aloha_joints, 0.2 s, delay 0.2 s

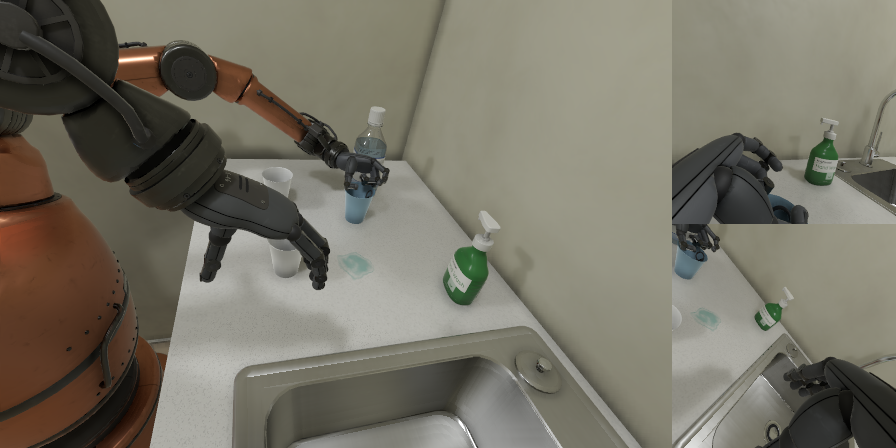R joints 1 3 0 118 -39 25 23, 461 -230 216, 0 0 -100, 100 0 0, 81, tips 13 -10 103, 18 89 104, 3 90 105, -11 90 102. L joints 7 70 -15 52 -86 -64 120, 695 96 100, -2 -94 -34, -96 11 -24, 26, tips 13 -12 91, 13 -65 91, 6 -37 58, -8 -35 52. Torso joints 141. Camera 456 -447 443, 25 75 -61, 97 -22 12
[0.126, 1.227, -0.269, 0.911, -1.509, -1.124, 2.091, 0.32, 0.013, -0.012, 0.091, 0.013, -0.065, 0.091, 0.006, -0.037, 0.058, -0.008, -0.035, 0.052, 0.014, 0.048, 0.009, 2.062, -0.680, 0.444, 0.409, 1.00, 0.013, -0.010, 0.103, 0.018, 0.089, 0.104, 0.003, 0.090, 0.105, -0.011, 0.090, 0.102, 0.141]

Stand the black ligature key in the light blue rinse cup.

[0.105, 1.165, -0.283, 0.963, -1.523, -1.117, 2.102, 0.29, 0.013, -0.014, 0.091, 0.013, -0.064, 0.091, 0.006, -0.036, 0.062, -0.008, -0.034, 0.054, 0.014, 0.047, 0.008, 2.063, -0.680, 0.444, 0.408, 1.00, 0.013, -0.010, 0.103, 0.018, 0.089, 0.104, 0.003, 0.090, 0.105, -0.011, 0.090, 0.102, 0.141]
